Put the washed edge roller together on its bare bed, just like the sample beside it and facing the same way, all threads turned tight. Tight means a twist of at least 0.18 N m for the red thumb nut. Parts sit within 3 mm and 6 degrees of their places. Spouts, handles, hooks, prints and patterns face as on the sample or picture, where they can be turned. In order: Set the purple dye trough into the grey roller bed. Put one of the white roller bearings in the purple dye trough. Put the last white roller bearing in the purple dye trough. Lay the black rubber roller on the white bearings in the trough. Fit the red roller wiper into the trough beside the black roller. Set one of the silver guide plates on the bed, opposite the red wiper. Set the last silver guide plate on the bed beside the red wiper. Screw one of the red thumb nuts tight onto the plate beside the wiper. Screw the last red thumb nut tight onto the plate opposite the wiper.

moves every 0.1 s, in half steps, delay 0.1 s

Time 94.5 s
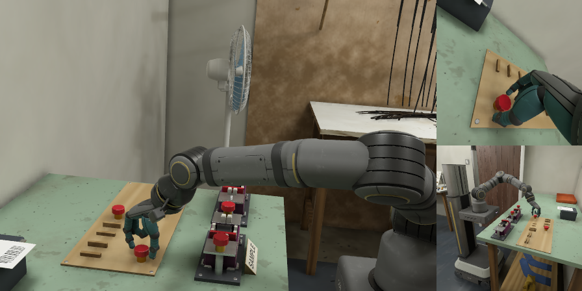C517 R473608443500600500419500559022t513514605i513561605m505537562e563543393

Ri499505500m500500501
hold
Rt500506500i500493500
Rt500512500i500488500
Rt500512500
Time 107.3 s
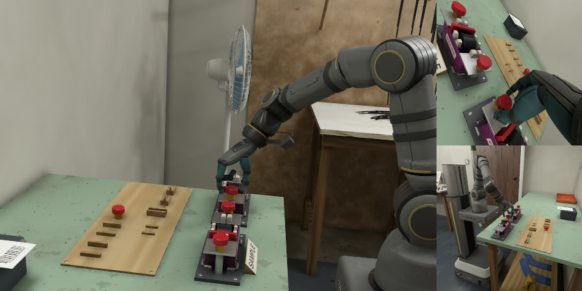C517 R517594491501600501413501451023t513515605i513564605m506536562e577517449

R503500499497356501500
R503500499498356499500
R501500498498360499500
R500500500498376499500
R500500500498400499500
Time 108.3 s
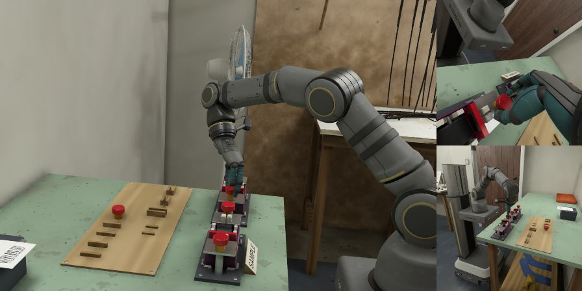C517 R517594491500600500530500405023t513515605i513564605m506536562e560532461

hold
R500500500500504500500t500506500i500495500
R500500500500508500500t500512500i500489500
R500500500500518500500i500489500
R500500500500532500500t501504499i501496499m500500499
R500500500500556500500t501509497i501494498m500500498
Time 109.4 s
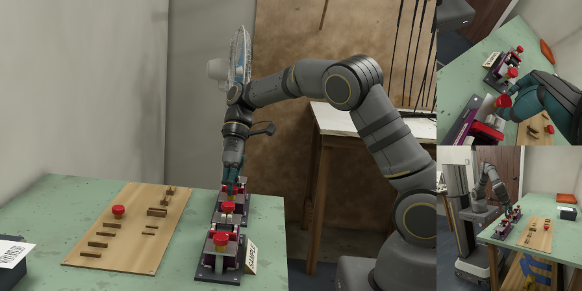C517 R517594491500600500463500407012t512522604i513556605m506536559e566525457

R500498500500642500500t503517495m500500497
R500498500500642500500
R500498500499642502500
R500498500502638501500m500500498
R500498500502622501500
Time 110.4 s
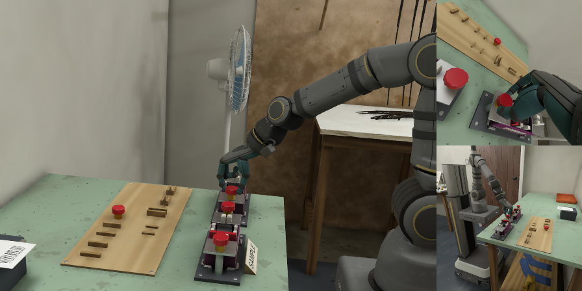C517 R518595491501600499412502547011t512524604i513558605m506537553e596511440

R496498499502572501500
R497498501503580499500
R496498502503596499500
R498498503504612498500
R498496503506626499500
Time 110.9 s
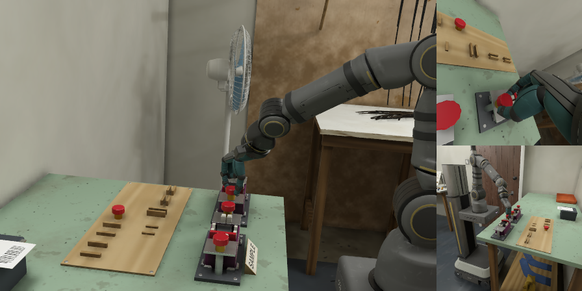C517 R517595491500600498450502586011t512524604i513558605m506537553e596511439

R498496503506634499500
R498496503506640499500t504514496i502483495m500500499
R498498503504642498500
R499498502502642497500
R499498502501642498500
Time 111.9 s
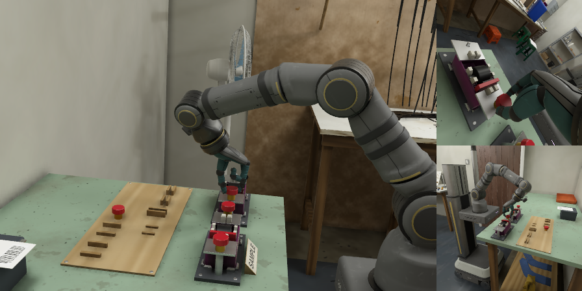C517 R517595491499600501600501510012t513522605i513556605m506537552e558528448

R500498500499592497500
R499496502498558499500
R499496502498530499500
hold
hold
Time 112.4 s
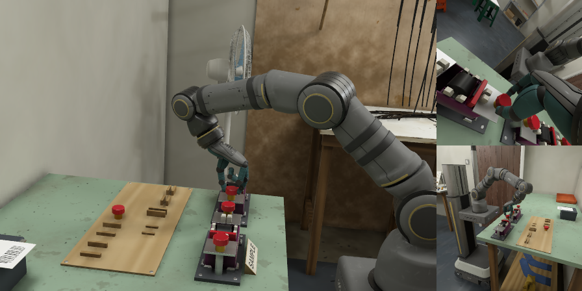C517 R517594491500600500595500469012t514522605i513556605m506537552e555533453

R502498501t501516495i502485496
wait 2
R500498500500488500500t502514496i502487496
R500498500500474500500t501507498i501494498
R500498500500452500500t500499500i500501500
R502498501500428500500i500501500
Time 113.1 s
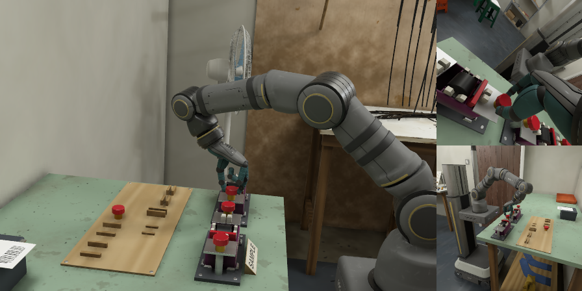C517 R517594491500600500596500473012t514522605i513557605m506537552e555533452

R501498503500402500500t499498500i500501500
R500498500500380500500t499498500i500502500
R500498500501364498500t499496500i500504500
R500498500501358498500t499494500i500506500m500499504
R498498499501356498500t499496500i500504500m500498506
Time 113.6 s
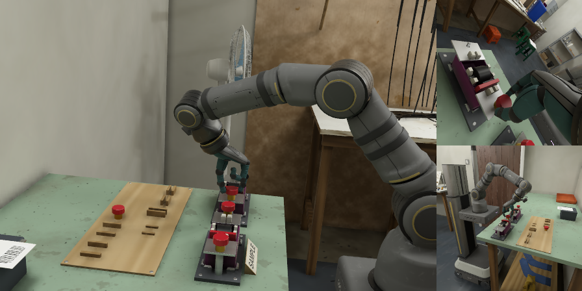C517 R517594491499600500588501547018t513518605i513561605m506537552e565522443

R498498499501356498500m500498506
R498500499500356500500m500500505
R498500499500356500500m500501504
R498500499500356500500m500501503
R499500497500360500500
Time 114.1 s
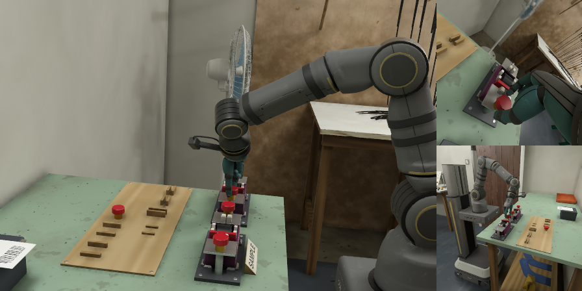C517 R517594491500600500519500598022t513515605i513564605m506536560e581514440

R499500497500374500500
R499500497500392500500m500500501
R498498499502406501500
R499498502502414501500
R499498504502422501500
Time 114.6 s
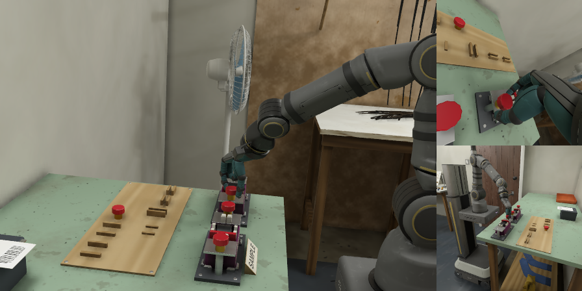C517 R517595490501600499439502579023t513515605i513564605m506536562e596511439

R499498504502426501500
R498498503502426501500
R496498502502420501500
R494498501501408503500
R494496501501396503500
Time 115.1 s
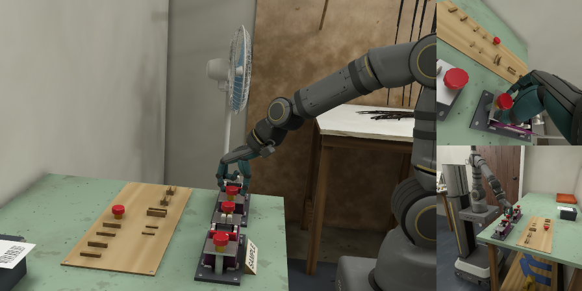C517 R518595491502600499408502538023t513515605i513564605m506536562e596511440

R494496501499380504500
R494496501499368504500
R497498501499360504500
R498498499498356503500
R499500497497354501500
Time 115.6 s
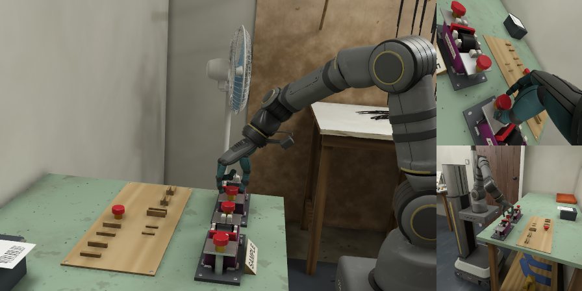C517 R517594491501600501413501451023t513515605i513564605m506536562e577517449

R501500498498354499500
R503502499498356499500
R503500499498360499500
R502500501498378499500
R500498500498400499500
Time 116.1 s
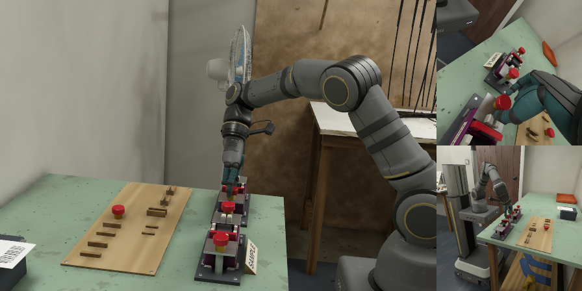C517 R517594491500600501485501401023t513515605i513564605m506536562e564527457

R500498500498436499500
R500498500498466499500
hold
R500500500
hold
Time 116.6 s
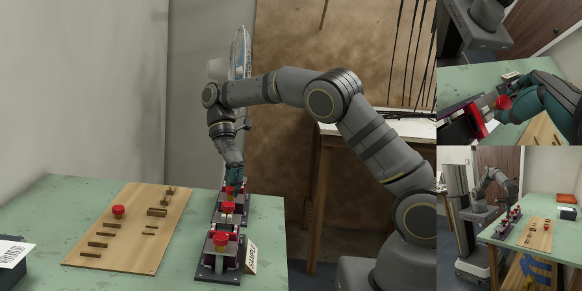C517 R517594491500600500530500405023t513515605i513564605m506536562e559532460

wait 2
R500500500500502500500t500504500i500497500
R500500500500508500500t500509500i500492500
R500500500500518500500t500507500
R500498500500532500500t501506499i501494499m500500499
R500498500500556500500t501510497i502491497m500500498
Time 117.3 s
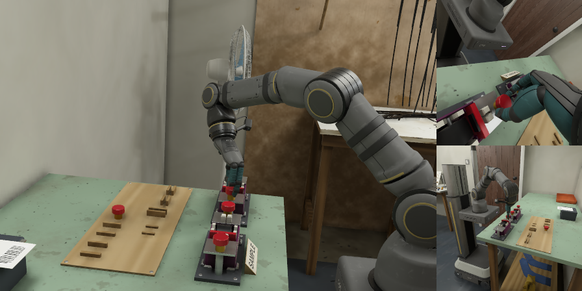C517 R517594491500600500526500404014t513520605i513558605m506536562e559532460

R500498500500582500500t502516495i502486496m500500497
R500498500500606500500t502516495
R500498500502624501500t503516495m500500497
R500498500502634501500m500500497
R500498500499640502500t503516496i502486496
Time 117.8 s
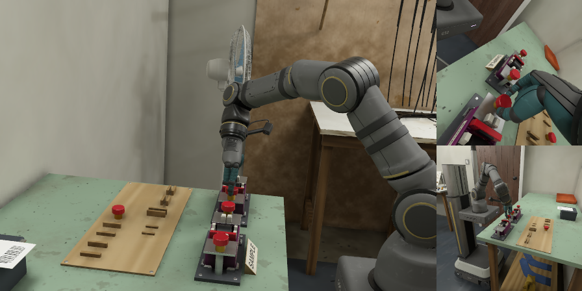C517 R517594491500600501463501407012t512522604i513556605m506536559e569522455

R500498500499642502500m500500497
R500498500499642502500
R500498500500642500500
R500498500500638500500i501487496m500500498
R500498500500620500500
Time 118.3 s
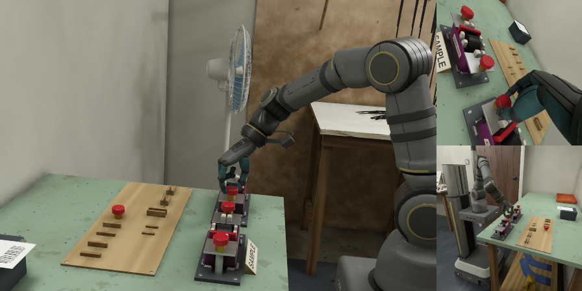C517 R517594491501600500405501470012t511522604i514556605m506536555e584514446

R500498500502602501500
R500498500502586501500t505515496m500501499
R498498499503578502500
R497498501502574501500
R496498499502572501500
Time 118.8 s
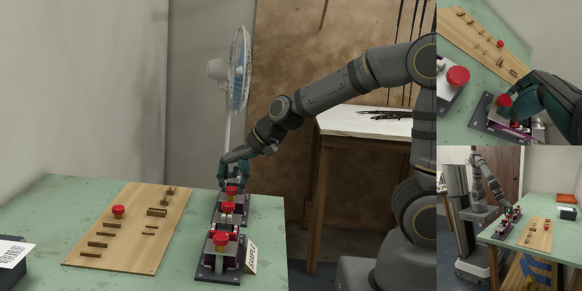C517 R518595491501600499409501541011t513524604i513558605m506537553e596511440

R496498499502572501500t503513496
R496498499503578499500
R496498502503594499500
R498498503504610498500
R498498503506624499500
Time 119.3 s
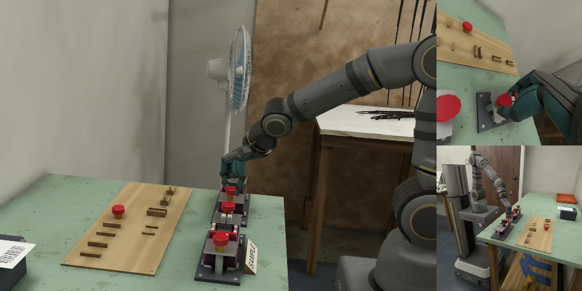C517 R517595491500600498448502586011t512524604i512558605m506537553e594511439

R498496503506634499500
R498496503504640498500i502484495
R498496503504642498500
R499498502502642497500
R499498502502642497500
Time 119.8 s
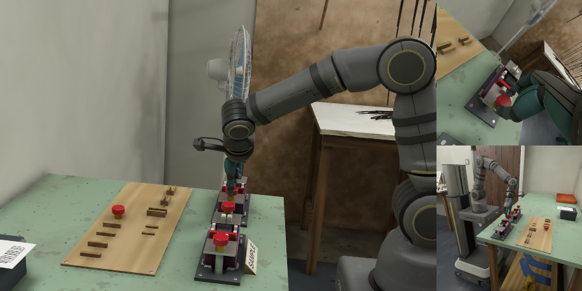C517 R517595491499600499537501593012t513522604i512556605m506537553e576516441

R500498500501642498500
R500498500499642497500
R500498500499642497500
R500498500499638497500
R499496502499620497500
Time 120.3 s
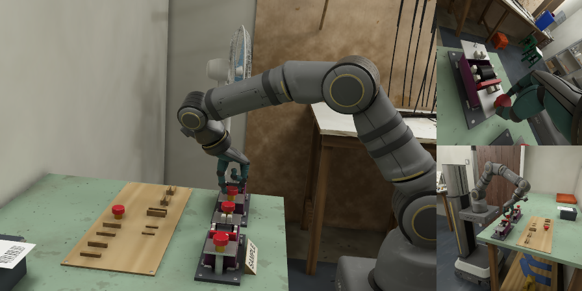C517 R517595491499600500595501531012t513522604i512556605m506537553e561525446

R499496502499596497500
R499496502498562499500t501515495i502486496
R500496500498532499500
hold
hold
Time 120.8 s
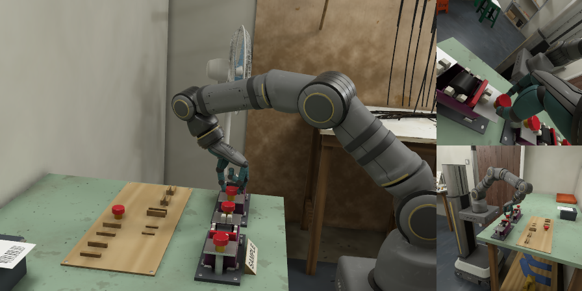C517 R517595491500600500595501470012t513522604i512556605m506537553e555533453

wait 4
R500494500
hold
hold
R501494498500498500500t502514496
R501494498500490500500t501507499i501493499
R501494498500476500500t500499500i500501500
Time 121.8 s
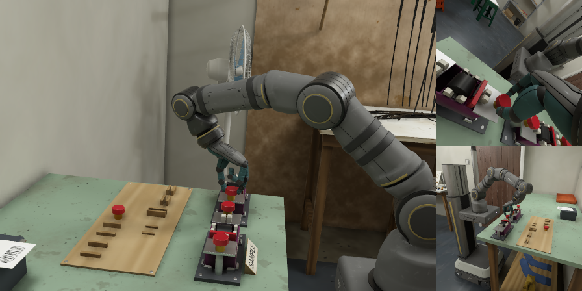C517 R517594491500600500595500470012t513522604i512556605m506537553e555533453

R500496500500452500500
R500496500500428500500t500499500i500502500
R500498500500402500500t500498500i500502500
R500498500500380500500t500497500i500503500
R500500500500366500500t499495500i500505500m500499504
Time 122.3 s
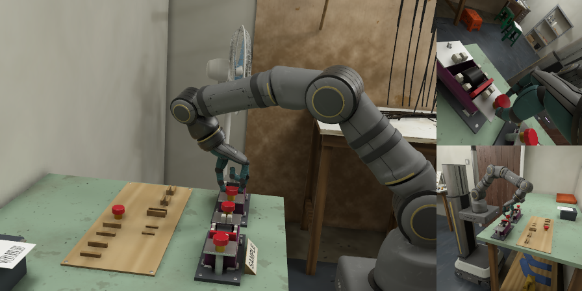C517 R517594491499600500598501520017t513519604i512559605m506537553e559527447

R500500500501358498500i500504500m500499506
R500498500501356498500t500497500m500499506
R498498499501356498500m499500505
R498498499500356500500m499500504
R498500499500356500500
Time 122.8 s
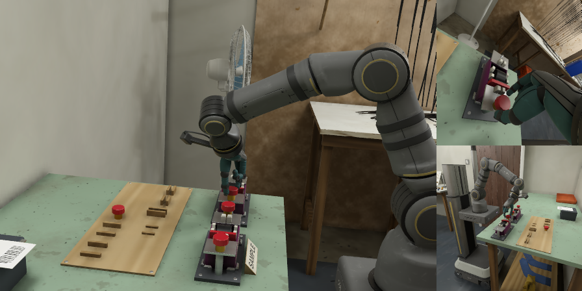C517 R517594491500600500547500588022t513515604i512563605m505536560e573517441

R498500499500356500500
R499500497500360500500
R499500497500374500500
R499500497500390500500
R500500500502404501500
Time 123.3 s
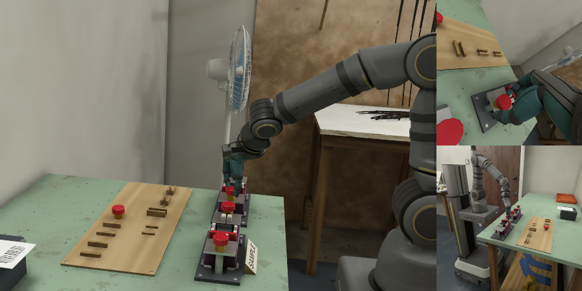C517 R517594491501600499456501590022t513515604i512564605m505536562e593511439

R499498502502412501500
R499498504502420501500
R498498506502424501500
R498498503502424501500
R496498502502416501500
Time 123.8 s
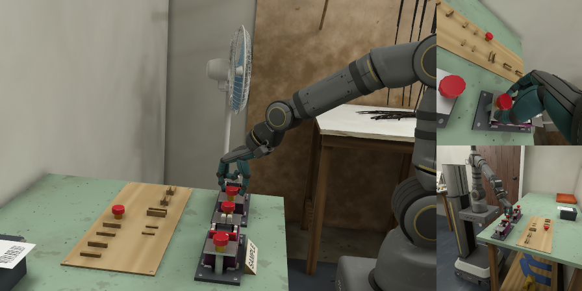C517 R518594491502600499411502546022t513515604i512564605m505536562e597511440

R496498499501404503500
R494496501499392504500
R494494501499378504500
R494494501499366504500
R496498499499358504500
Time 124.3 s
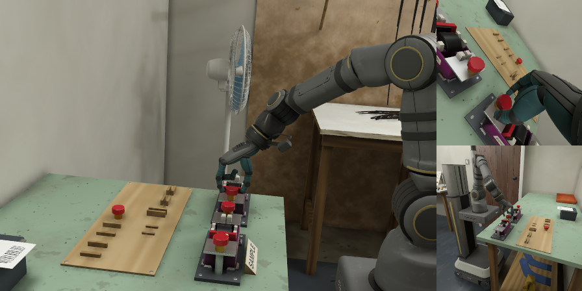C517 R517594491501600501403501474022t513515604i512564605m505536562e584513444

R498500499499356502500
R501500498497356501500
R501500498498356499500
R503500499497356498500
R502500501498362499500
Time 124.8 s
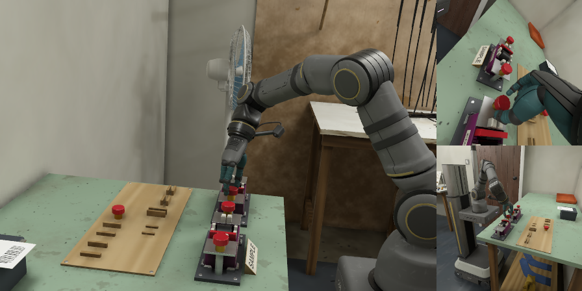C517 R517594491500600501469501405022t513515604i512564605m505536562e566524456

R502500501498380499500
R500500500498406499500
R500498500498442499500
hold
hold
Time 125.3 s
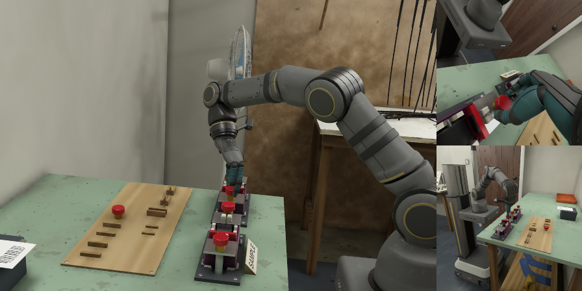C517 R517594491500600500529500404022t513515604i512564605m505536562e559532459

R500500500
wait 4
R500502500
hold
hold
hold
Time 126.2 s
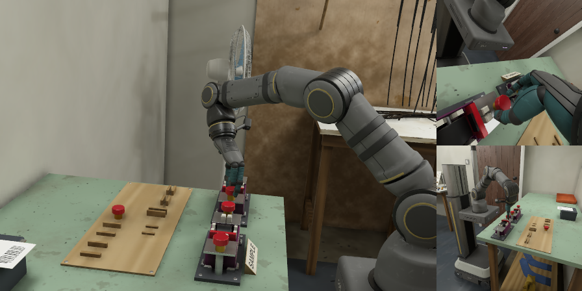C517 R517594491500600500530500405022t513515604i512564605m505536562e559532459

R499500502500502500500t500501500i500499500
R499500502500508500500t500507500i500494500
R499500502500518500500t500512500i501488500
R500500500500534500500t500502500i501496500
R498500499500558500500t500508498i501492498m500500499
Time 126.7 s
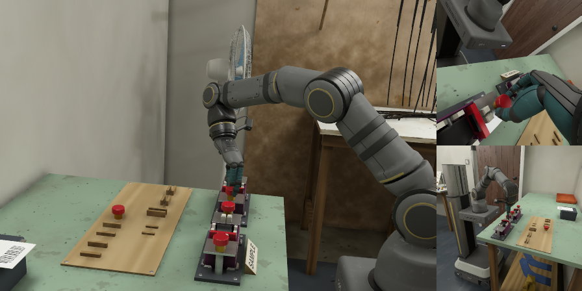C517 R517594491500600500522500402013t513521605i513557606m505536562e560531459

R498500499500582500500t502516495i502486495m501500497
R500500500499608502500t503522492i503480493
R500498500499626502500i502482494m500500497
R500498500499638502500t503522492i502481493m500500497
R498498499500642500500t504522493
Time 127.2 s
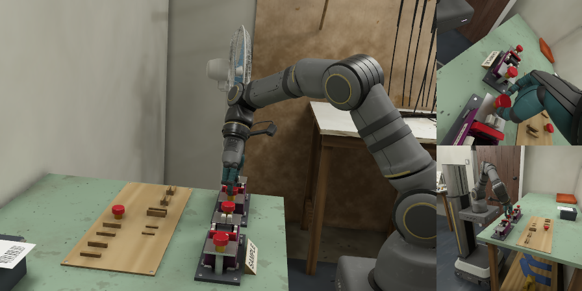C517 R517595491500600500452500412011t512523604i513556605m505536558e569522455

R498498499500644500500m500500497
R498498499500644500500
R500498500499644502500
R501500498499640502500m500500498
R501500498501622503500
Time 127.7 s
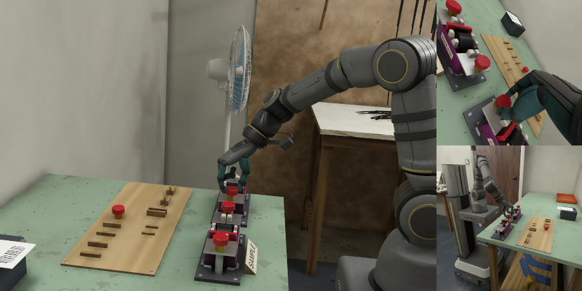C517 R517594491501600500402501482011t512522604i513555604m505536555e584514445

R500500500502600501500
R498498499502584501500
R497498501502576501500t504520493m500501499
R496498499502572501500
R496498499502570501500
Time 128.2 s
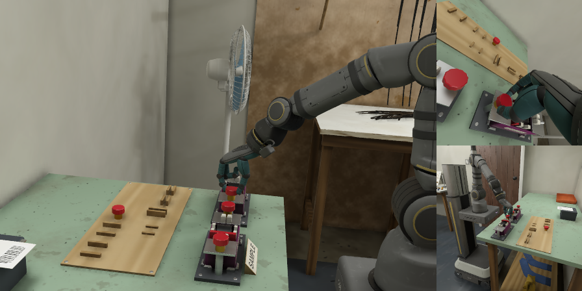C517 R517595491501600499415501552011t512524604i512557605m505537553e597511440

R496498499502570501500
R497500501503576499500
R497500501503596499500
R498498503504618498500
R498498503504636498500
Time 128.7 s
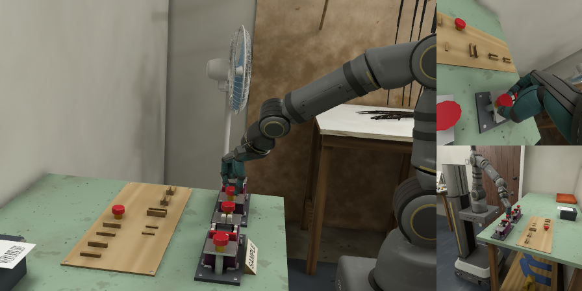C517 R517595491500600498458502591010t512524604i512558605m505537553e594511439

R498498503506642499500
R498498503504646498500
R499498502504646498500
R499498502502646497500
R500498500502644497500
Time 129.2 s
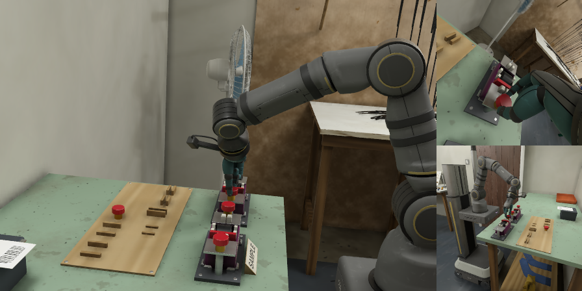C517 R517595491499600499544501590011t511523604i513557605m505537553e578515441

R500498500501636496500
R500498500499624497500
R501498498499612497500t509521493m500501499
R501498498500602500500
R499498497500590500500t513521493
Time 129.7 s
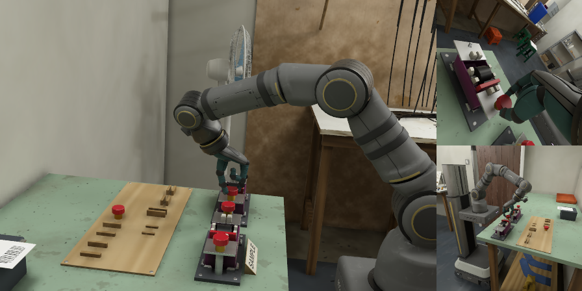C517 R517595491500600500597500523010t506524603i514556605m505538553e560526446

R499498497500580500500
R499498497500568500500
R499500502498556499500
R499498504500538500500t515520493
hold
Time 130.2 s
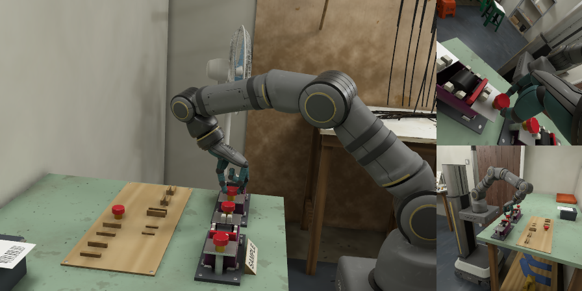C517 R517595490500600500596500472008t507526603i513555604m505538552e555533452

hold
Rt515519493i502483494
hold
R501500503500500500500t516519492
hold
hold
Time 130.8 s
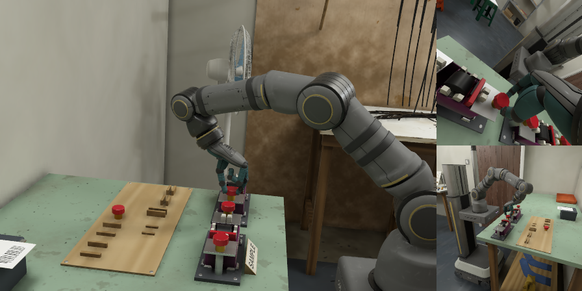C517 R517595490500600500595500469007t507526603i513554604m505538552e555533452

hold
Rt513517493
Rt510515495i502487496
R504498512502492501500t505506499i501494499
R506498516502480501500t499500500i500501500
R506498516502458501500t500499500i500501500
